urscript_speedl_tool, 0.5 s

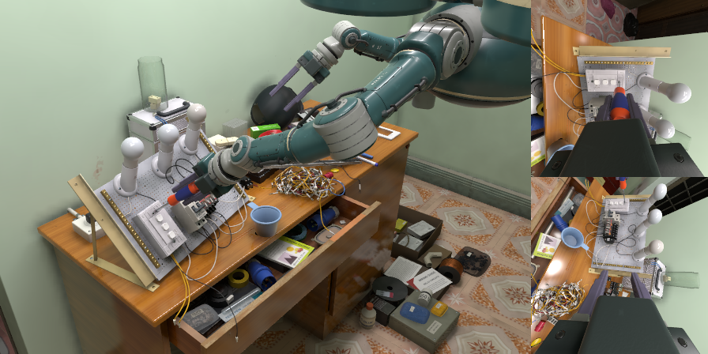R 41 478 1197, -70 69 -15, -69 -63 35, 42. L -178 577 896, -66 64 39, -61 -76 23, 25. Camera 909, 0 51 86, 100 0 0

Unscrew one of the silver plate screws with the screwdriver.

speedl(in_tool([0.000, 0.000, 0.000, 0.00, 0.00, 0.00]), a=5) # right
rq_move(120) # right
speedl(in_tool([-0.003, -0.002, 0.000, -0.04, 0.02, -2.22]), a=5) # left
rq_move(255) # left
